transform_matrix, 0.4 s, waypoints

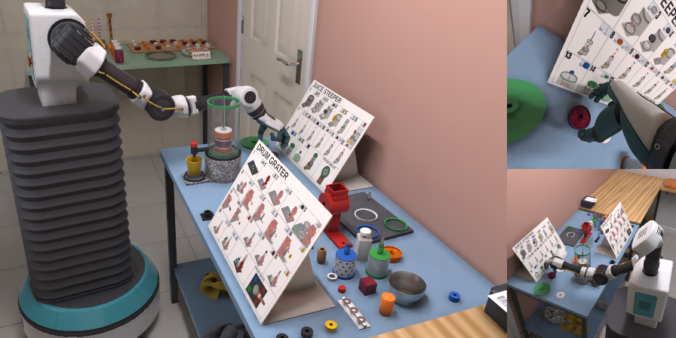R 683 -270 58, 0 0 -100, 94 -35 0, 68, tips 15 5 124, 23 89 126, 6 88 126, -10 41 65, -21 39 60. Base. Camera -177 -1769 822, 42 79 -45, 89 -45 4
matrix: 0.347 0.938 0.002 0.683 0.938 -0.347 0.001 -0.270 0.002 0.002 -1.000 0.058; gripper: 0.068; thumb: 0.015 0.005 0.124; index: 0.023 0.089 0.126; middle: 0.006 0.088 0.126; ring: -0.010 0.041 0.065; little: -0.021 0.039 0.060
base: 0.000 0.000 0.000

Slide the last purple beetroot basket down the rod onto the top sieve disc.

matrix: 0.347 0.938 0.004 0.683 0.938 -0.347 0.000 -0.270 0.002 0.004 -1.000 0.017; index: 0.023 0.088 0.126; little: -0.021 0.040 0.060
